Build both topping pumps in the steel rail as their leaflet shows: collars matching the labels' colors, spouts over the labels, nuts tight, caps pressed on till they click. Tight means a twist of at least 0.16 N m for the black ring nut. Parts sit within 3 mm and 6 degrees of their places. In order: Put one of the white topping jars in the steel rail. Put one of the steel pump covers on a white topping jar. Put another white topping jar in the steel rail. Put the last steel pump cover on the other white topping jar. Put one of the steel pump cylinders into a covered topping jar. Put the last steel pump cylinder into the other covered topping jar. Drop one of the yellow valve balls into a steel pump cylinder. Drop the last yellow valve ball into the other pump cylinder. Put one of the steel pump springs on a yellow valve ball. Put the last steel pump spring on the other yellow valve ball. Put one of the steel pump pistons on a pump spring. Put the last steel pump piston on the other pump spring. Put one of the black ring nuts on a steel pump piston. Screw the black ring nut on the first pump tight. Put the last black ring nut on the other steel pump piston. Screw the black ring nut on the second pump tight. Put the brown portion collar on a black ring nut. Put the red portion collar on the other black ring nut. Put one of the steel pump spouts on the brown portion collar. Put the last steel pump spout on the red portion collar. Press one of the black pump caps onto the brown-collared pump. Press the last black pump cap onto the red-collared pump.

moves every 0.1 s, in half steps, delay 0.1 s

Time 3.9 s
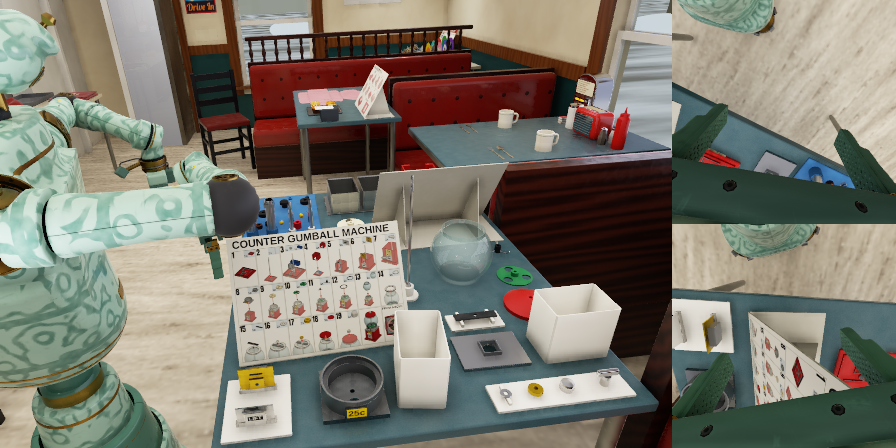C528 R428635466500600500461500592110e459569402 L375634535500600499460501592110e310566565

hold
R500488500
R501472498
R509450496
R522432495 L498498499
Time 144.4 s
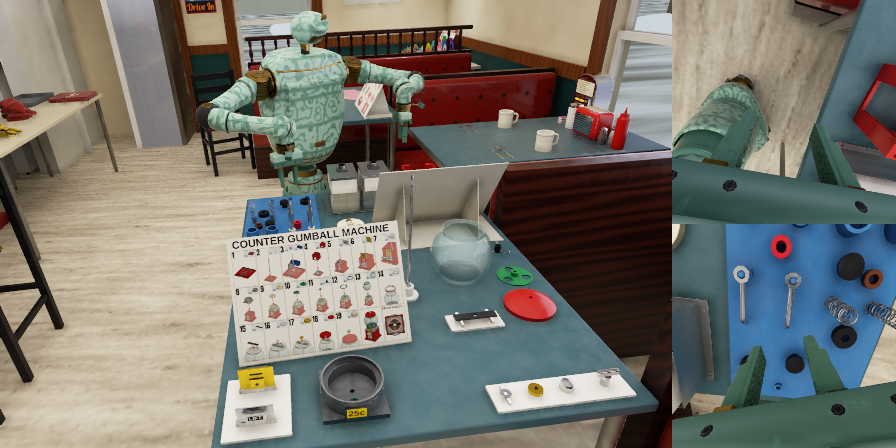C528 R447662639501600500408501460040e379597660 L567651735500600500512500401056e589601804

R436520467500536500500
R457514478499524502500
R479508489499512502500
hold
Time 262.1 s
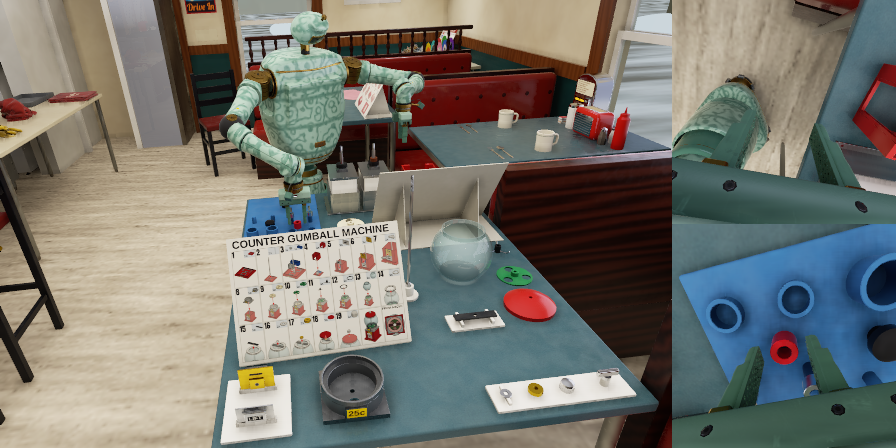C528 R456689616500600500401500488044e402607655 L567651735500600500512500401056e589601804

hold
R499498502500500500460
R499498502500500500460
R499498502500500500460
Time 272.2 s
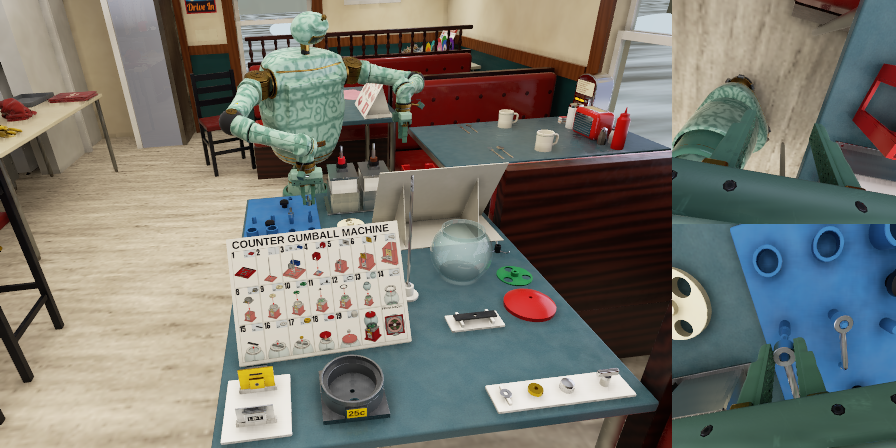C528 R468673627500600500401500490021e402601653 L567651735500600500512500401056e589601804

R526394507
R550390510
R569402515
R571430514
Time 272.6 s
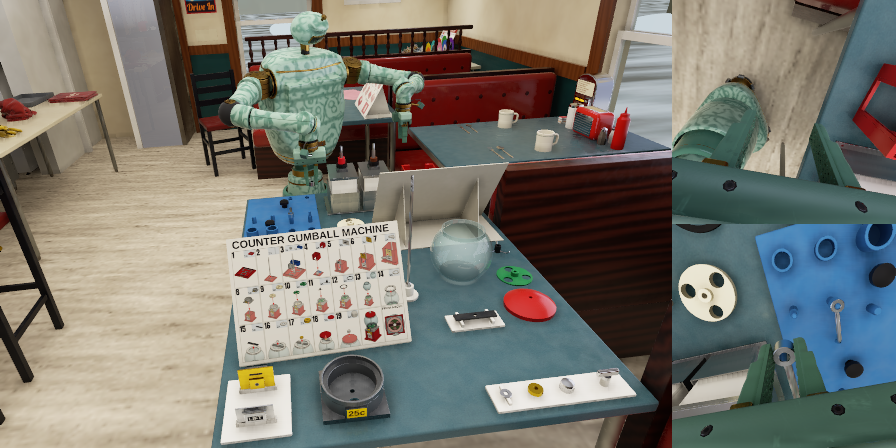C528 R472656627501600500400500490021e405592651 L567651735500600500512500401056e589601804

R564456511
R552474511
R545482511
R558480517
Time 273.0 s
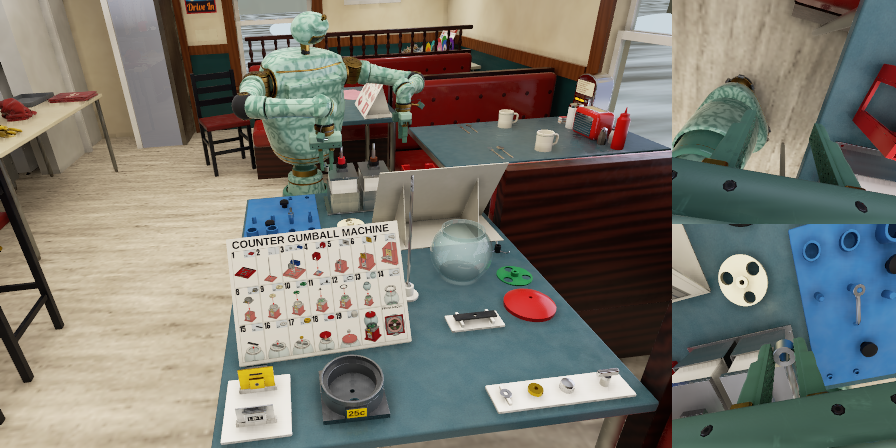C528 R487643630500600500401500490021e418587650 L567651735500600500512500401056e589601804

R576472529498498499500
R593464548
R598460566
R594460580500500500500
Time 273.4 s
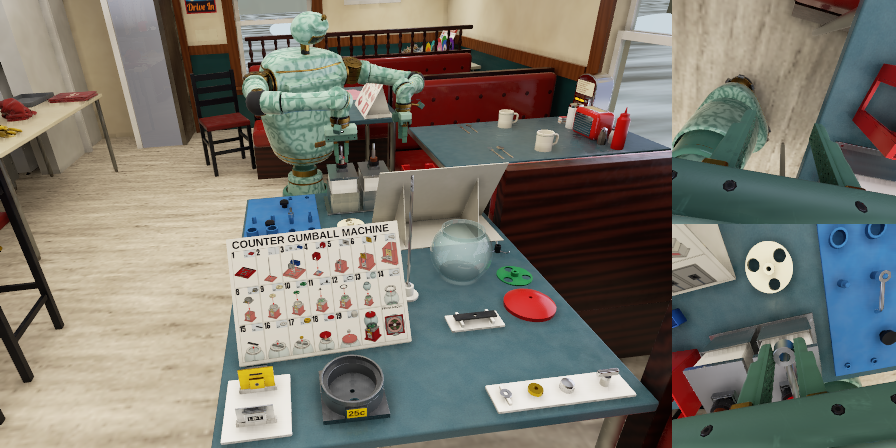C528 R500638634500600500401500489021e432584652 L567651735500600500512500401056e589601804

R585460591
R578460598
R566464598
R554476588
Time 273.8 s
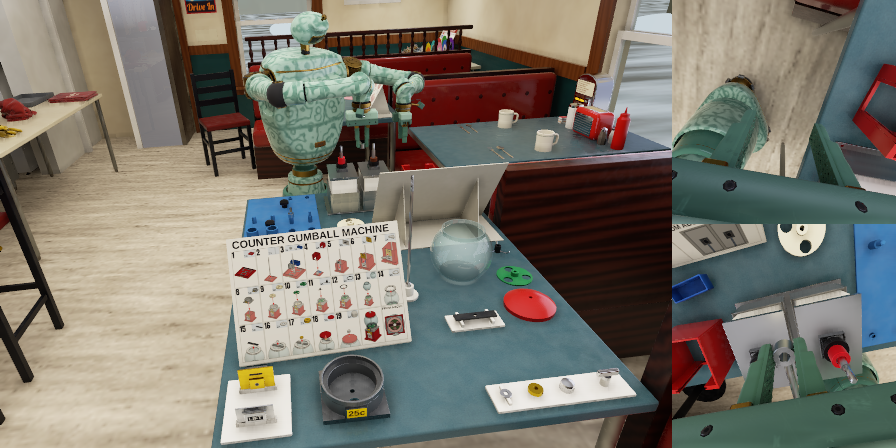C528 R521629654500600500401500489021e449579658 L567651735500600500512500401056e589601804

R539490569
R525512544
R512526522
R504522509
